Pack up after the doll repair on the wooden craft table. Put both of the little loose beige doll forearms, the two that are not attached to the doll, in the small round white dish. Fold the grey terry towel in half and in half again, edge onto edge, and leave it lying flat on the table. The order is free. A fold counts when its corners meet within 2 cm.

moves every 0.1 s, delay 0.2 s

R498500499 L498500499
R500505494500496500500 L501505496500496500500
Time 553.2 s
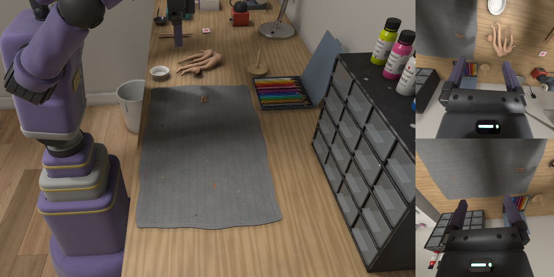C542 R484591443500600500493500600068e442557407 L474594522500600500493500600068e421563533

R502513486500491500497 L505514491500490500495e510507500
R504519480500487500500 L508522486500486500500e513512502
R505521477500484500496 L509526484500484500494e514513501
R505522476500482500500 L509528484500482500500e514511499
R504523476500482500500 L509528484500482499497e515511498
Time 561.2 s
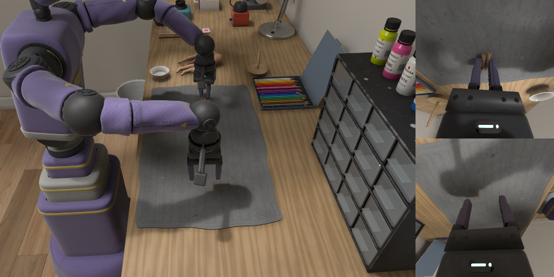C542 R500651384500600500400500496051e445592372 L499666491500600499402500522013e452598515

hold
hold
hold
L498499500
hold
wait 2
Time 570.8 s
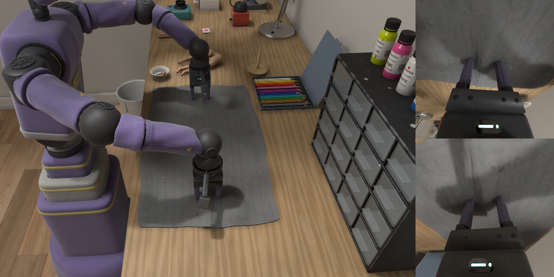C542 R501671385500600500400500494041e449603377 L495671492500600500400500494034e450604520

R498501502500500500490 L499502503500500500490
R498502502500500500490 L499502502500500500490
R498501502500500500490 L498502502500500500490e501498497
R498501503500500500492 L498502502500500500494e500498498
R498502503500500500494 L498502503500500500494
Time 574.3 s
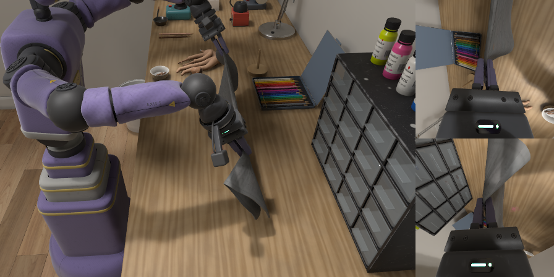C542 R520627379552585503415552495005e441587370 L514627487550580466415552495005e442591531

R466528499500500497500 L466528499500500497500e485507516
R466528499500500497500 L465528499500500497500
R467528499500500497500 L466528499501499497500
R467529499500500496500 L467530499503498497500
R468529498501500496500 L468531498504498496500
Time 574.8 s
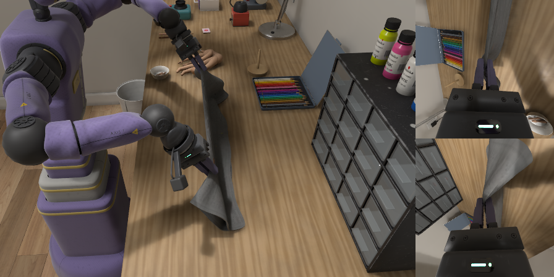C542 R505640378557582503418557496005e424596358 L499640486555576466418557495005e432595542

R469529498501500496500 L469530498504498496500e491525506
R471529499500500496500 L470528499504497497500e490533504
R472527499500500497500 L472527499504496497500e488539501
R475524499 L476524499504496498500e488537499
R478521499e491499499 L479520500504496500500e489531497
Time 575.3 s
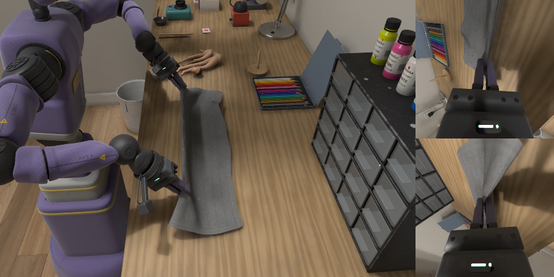C542 R487657377564577503423564496005e408605354 L481658485562574475423563496005e426608546

R482518500 L482518500504497500500e491525496
R485513500500500500509 L486514500503498500510e493519496
R491505500 L492507500e496511497
R496499500500500500520 L496500500500500500520e498505499
R499497501 L499497500500500500500e500503499
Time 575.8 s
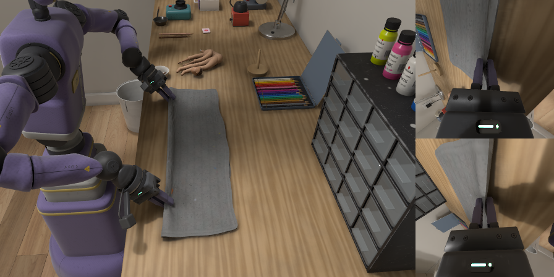C542 R478667376565576503424565496013e402606353 L472667485564575483424565496014e420623544

R500496501 L499497501e500502499
Le500501499
hold
L499499500
hold
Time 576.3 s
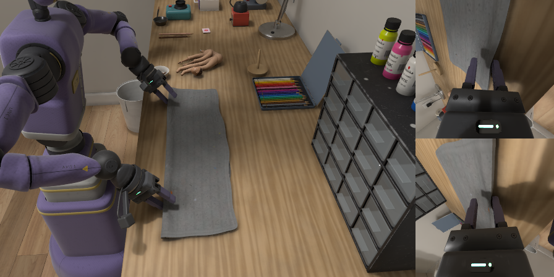C542 R477666376564576503424565496027e401606353 L471666485564575483424565496027e419625544

hold
hold
hold
R499499500
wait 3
R498492500499500505500 L497492501500500505500
R496484500499500510500 L495484501499500510500e505495499
R494479500499500514500 L493479501499500514500
R495478499498499515500 L490477504499500517500
R498484499496494512500 L485479516500500516500
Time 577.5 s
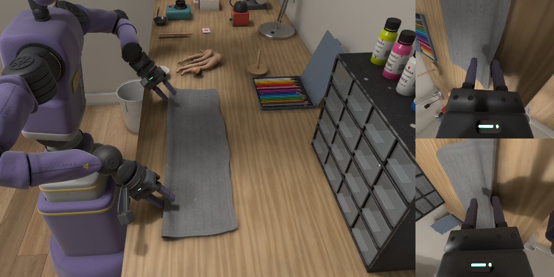C542 R477663376559581503419559496027e401605353 L470663485558579483419559495027e420624544

R502491498495490507500 L479483529502501513500
R504495498493487502500 L475488540503502511500
R505497498492485499503 L474492546504502509500
R505499497492485499500 L473494548504501509500
R506500496492485499504 L473495548505501509500
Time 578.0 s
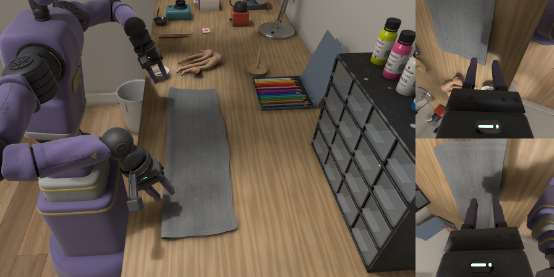C542 R477656375543590502412542480027e405604353 L462653496535592484406535498027e414612551

R507501496491484498500 L474495548505502509500
R508501496491484498500 L474494548505502509500
R508501496492484499500 L473494549505501509500
R508502496492484499500 L473494549504501509500e474485493
R508502496492485498500 L473494548504502509500e478490493
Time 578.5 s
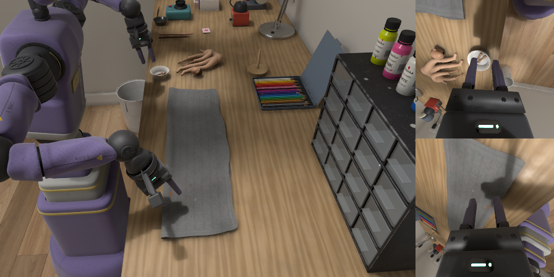C542 R481656373544590501423538448031e408603353 L448650522519598491402520503027e390596554

R508502496492485498503 L473494547505502509500
R508501496492484499500 L475494543505501508500
R507501496492484499504 L480496535504501507500
R507502496492485498500 L488498520
R508502496492485498500 L495499508502500502500
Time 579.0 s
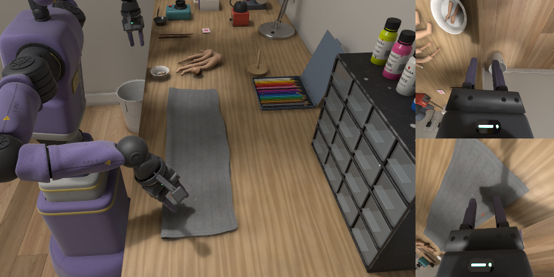C542 R486658371545589501441531425031e412603354 L436647545505600497400505507027e377589550

R508502495492484499500
R508501496492484499503
R508501496492485498500 L498500500
R507502496492485498500
R507502496492484499500
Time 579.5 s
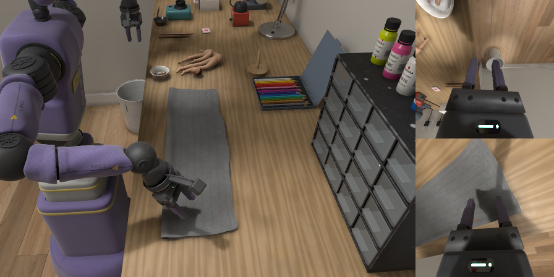C542 R491659368547588501471517406038e415603355 L432646552500600500400500508027e377588549

R507502496492484499500
R507501496493486499500
R506501497494489499500
R503500498496493499500
hold
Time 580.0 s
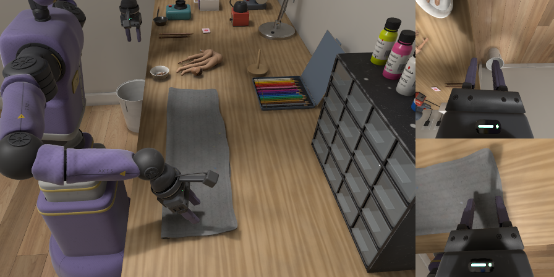C542 R495661366548588502499503400038e419603356 L432646552500600500400500508027e376588549

hold
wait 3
L500500499
hold
hold
hold
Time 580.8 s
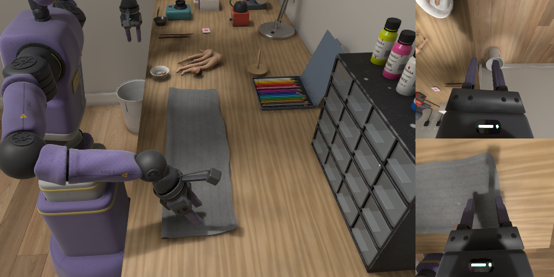C542 R496661365549587502506499400038e420603356 L432646552500600500400500508027e377588549

R499507500
R499515499
R499515499501500500500
R499512499
R499510500
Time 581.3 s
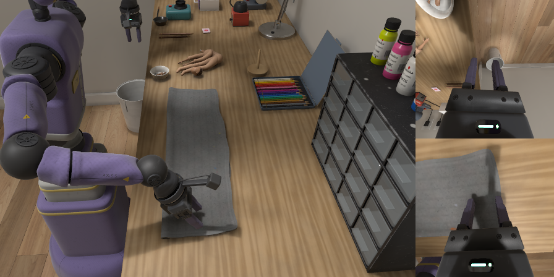C542 R496665365548587502506500400038e421604356 L432646552500600500400500508027e377588549

R498509500500500500494
R498505501
R499501503500501500490
R499501504500501500490
R499501504500500500490
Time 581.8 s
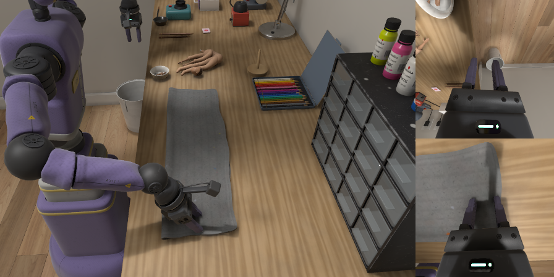C542 R496669365549587503505500400027e422605357 L432646552500600500400500508027e377588549

R499501504
R499501504500500500492
R499501504
R499501504500499501495
R499501505500499501495
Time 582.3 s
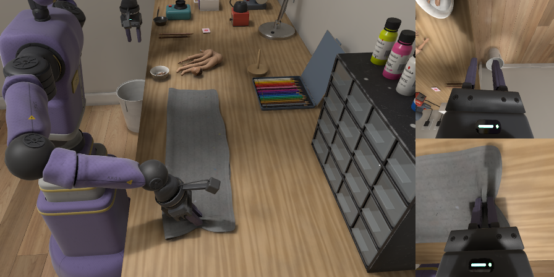C542 R496669367549587502505500400010e422605357 L432646552500600500400500508027e377588550

R498501505500500500500
hold
R499501502
R499501502
R499499503
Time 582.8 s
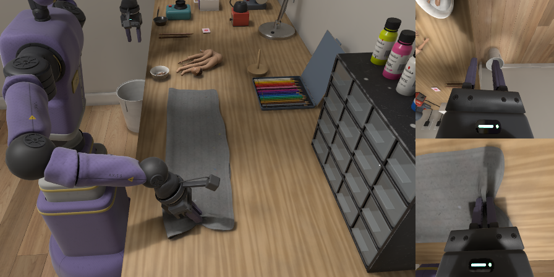C542 R496669369549587502505500400007e423605357 L432646552500600500400500508027e377588550

R498492504
R498486505
R499488503
hold
hold
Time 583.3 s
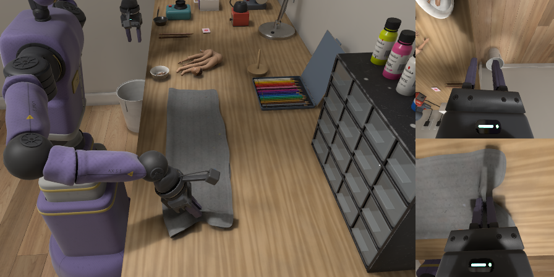C542 R496666371548587502505500400007e422605357 L432646552500600500400500508027e377588549

hold
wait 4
R498490509
R497480520
R496472529
R496469534e508491502
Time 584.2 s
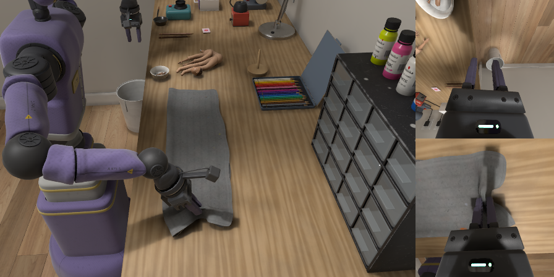C542 R496664372548587503505500400007e421604356 L432646552500600500400500508027e377588549

R497467536501500499500
R497467537501500497500
R497467538500499496500
R497467537500499496500
R497470539501500496500
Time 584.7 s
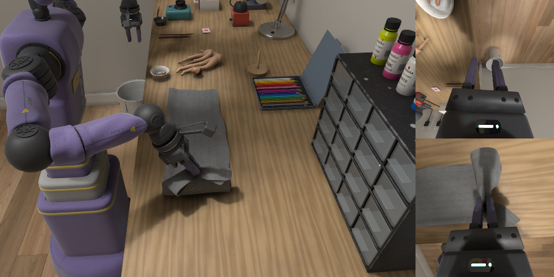C542 R495647390550586503505500400007e424600358 L432646552500600500400500508027e377588549

R496475541501500496500
R496483544501500497500e528485521
R496490547501500498500e532488526
R496495548e533490531
R496498548
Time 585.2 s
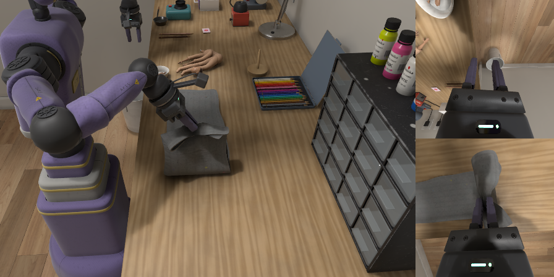C542 R493633413556583503505500400007e436594364 L432646552500600500400500508027e377588549

R496499548
R495499548
R495501547
R496504545500499502500
R496509543500499503500
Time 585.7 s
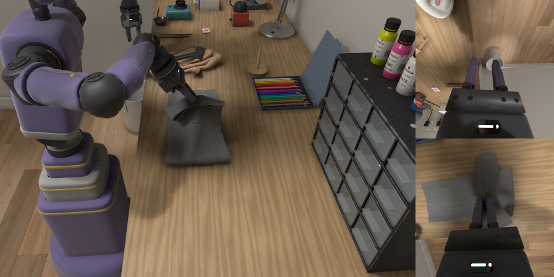C542 R492631440557582503505500400007e453589384 L432646552500600500400500508027e377588549

R496516541500500503500
R497522538501500503500
R497525536501500503500
R497528534500500503500e502514537
R497530531500499503500
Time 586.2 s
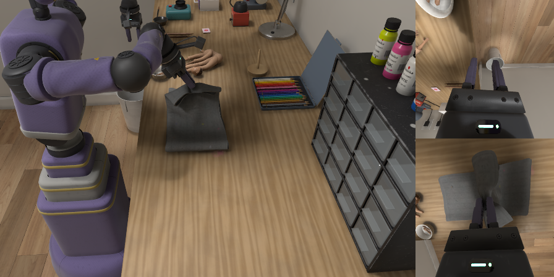C542 R491639464553585502505500400007e461592407 L432646552500600500400500508027e377588549

R498527526
R498522519501500501500
R499513509500500501500
hold
hold
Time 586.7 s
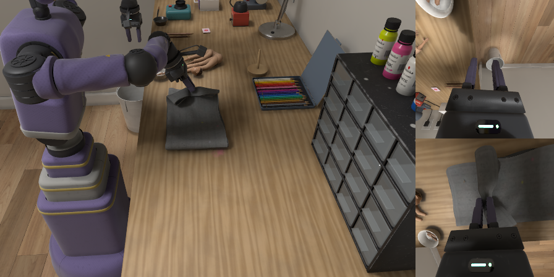C542 R490653480549587502505500400007e461601424 L432646552500600500400500508027e377588549

hold
R499499499501500500500
hold
R499501500
R499506507
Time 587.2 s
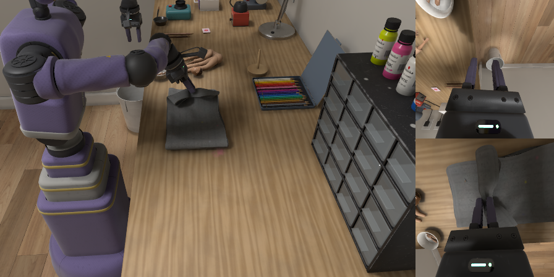C542 R490654481549587502505500400007e460601425 L432646552500600500400500508027e377588549

R498512514
R497515517
R497516518
R498515517
R498512514501500500518
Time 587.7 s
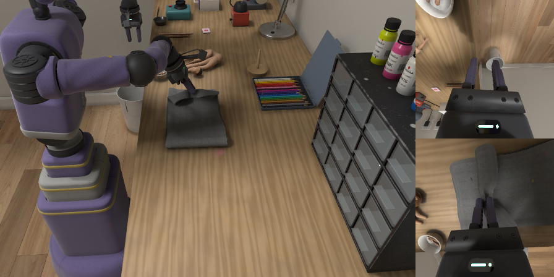C542 R490659487548588503505500400007e459605431 L432646552500600500400500508027e377588549

R498506508
R498501503501499500533
R498499502
R498499503502500500517
R498499505504500500500
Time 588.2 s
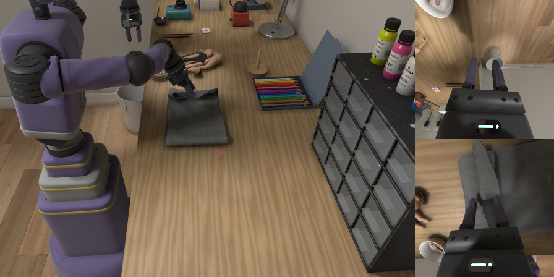C542 R489665494548588503505501400039e456609438 L432646552500600500400500508027e377588549

R499498508505500500500
R499498510506500500500
R498498512506500500500
R497498514508500500500
R497498516509500501500
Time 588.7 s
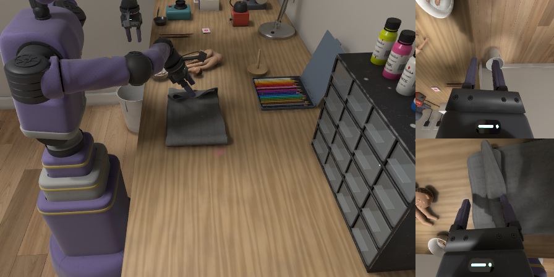C542 R489665498548587510505508400056e455610440 L432646552500600500400500508027e377588549

R497497518510500501500
R496494519511500500500
R494488516510500500500
R490481511507500501500
R485471504504500500500
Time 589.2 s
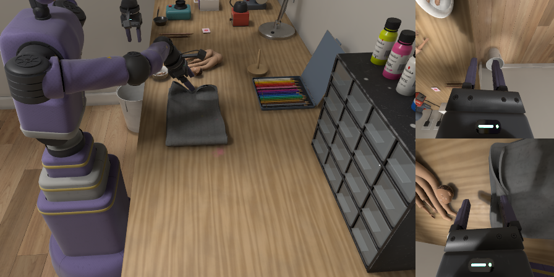C542 R488663508547585524505525403056e453612443 L432646552500600500400500508027e377588549

R481464498
R483468496e504480497
R488477497
R493488498
hold
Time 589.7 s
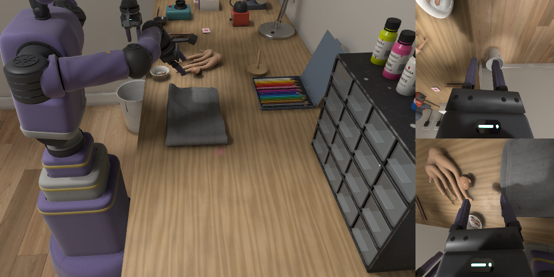C542 R481649511547583530505531405056e455604440 L432646552500600500400500508027e377588549

R499499498
hold
hold
hold
hold
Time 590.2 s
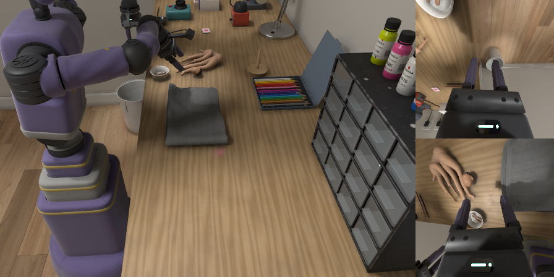C542 R480646511547583530505531405056e455602440 L432646552500600500400500508027e377588549

R499499498
hold
hold
hold
hold
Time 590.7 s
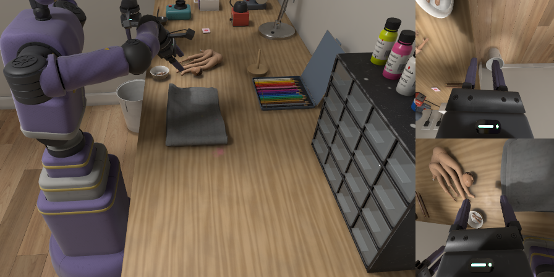C542 R480646510547583530505531405056e455602440 L432646552500600500400500508027e377588549

done
